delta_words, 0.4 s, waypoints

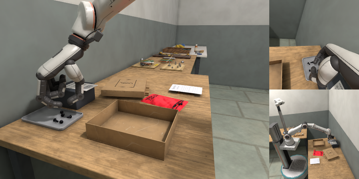R -219 230 501, 11 99 0, -90 10 -42, 3, tips 25 49 155, 25 85 157, 9 62 105, -14 57 94, -30 56 85. Base. Camera 283, 0 33 95, 100 -1 0

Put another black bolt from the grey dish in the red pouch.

R left 19 down 18 near 7 tipaway 1 ccw 6 tipleft 4 close 1t500500500i500499500m500500500r500500499l500500500 B500500500
